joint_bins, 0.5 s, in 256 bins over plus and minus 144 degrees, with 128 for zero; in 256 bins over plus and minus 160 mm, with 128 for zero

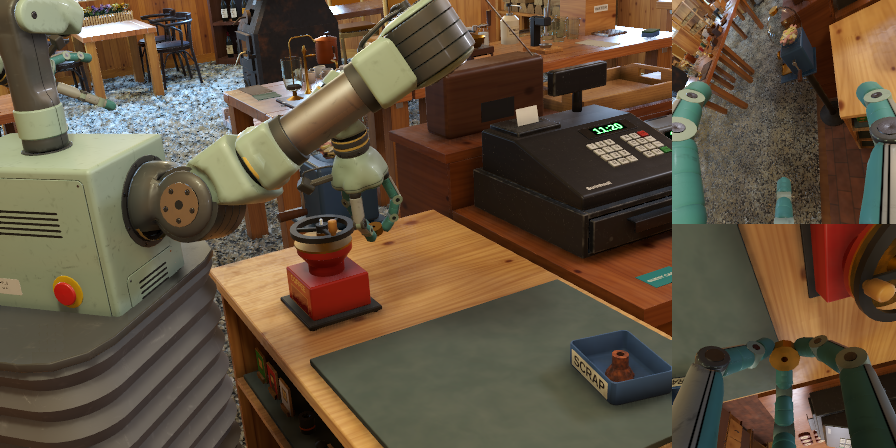R joints -18 123 16 139 -106 73 -141, 354 -349 1085, 20 -9 -98, 98 3 20, 23, tips 0 -19 146, 17 10 146, -17 10 146. L joints 96 67 -44 144 -130 104 -73, 419 238 1302, 82 -29 -50, -39 -91 -11, 142, tips 0 82 147, 71 -41 147, -71 -41 147. Torso joints 417. Base. Camera -832 -774 1590, 86 36 -36, 35 -93 -10

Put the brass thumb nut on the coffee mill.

111 141 144 112 144 130 112 14 128 128 128 128 128 128 128 128 128 128 128 128 128 128 128 128 255 128 128 128 128 128 128 128 128 128 129 128 128 128
